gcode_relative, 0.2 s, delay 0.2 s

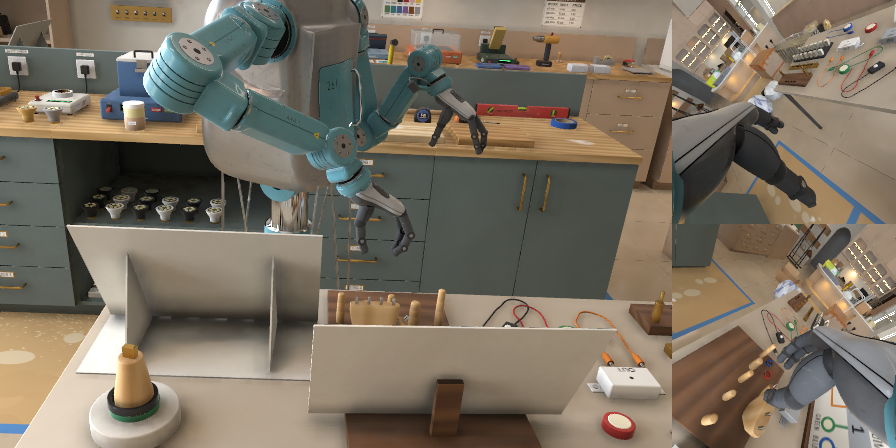R 341 -302 191, 0 0 -100, 88 47 0, 44, tips 15 17 124, 24 76 125, 6 76 125. L 370 176 278, 0 0 -100, -100 0 0, 96, tips 15 12 123, 21 -106 124, 4 -106 125. Base. Camera 645 -1321 686, -33 86 -39, 92 38 5

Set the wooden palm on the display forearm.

T1 G91 G1 X0.8 Y-5.1 Z-1.9 A0.0 B0.0 C-7.9 S44.6
